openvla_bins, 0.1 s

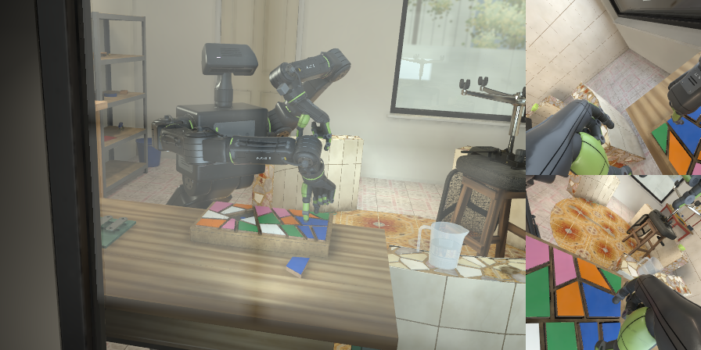R 135 105 1370, -6 96 27, 46 -21 86, 39, tips 15 10 125, 15 84 125, 7 44 74, -10 40 64, -22 40 58. L 151 -88 1473, -4 96 27, -97 -9 20, 40, tips 15 -9 124, 15 -84 125, 6 -43 74, -10 -40 66, -21 -40 59. Base. Camera 559, 5 -96 -28

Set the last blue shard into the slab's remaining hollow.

124 132 113 127 162 137 103 128 128 128 128 128 128 128 128 128 128 128 128 128 128 128 128 128 128 128 128 128 108 128 128 128 128 128 128 128 128 128 128 128 128 128 128 128 128 128 128
